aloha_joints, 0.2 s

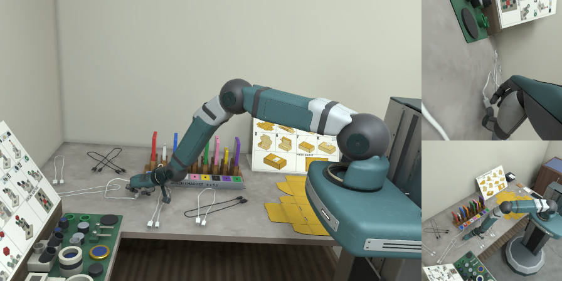R joints 37 80 73 -29 -42, 621 -433 12, 9 -57 -81, 99 -7 16, 2, tips 18 34 107, 18 60 108, 7 44 74. Torso joints 767. Base. Camera 481 743 707, -9 -93 -37, -99 5 10
[0.641, 1.393, 1.279, -0.513, -0.738, 0.02, 0.018, 0.034, 0.107, 0.018, 0.060, 0.108, 0.007, 0.044, 0.074, 0.767, 0.000, 0.000, 0.000]

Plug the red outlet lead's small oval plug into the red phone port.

[0.638, 1.425, 1.237, -0.508, -0.736, 0.03, 0.018, 0.034, 0.107, 0.018, 0.060, 0.108, 0.006, 0.044, 0.074, 0.767, 0.000, 0.000, 0.000]
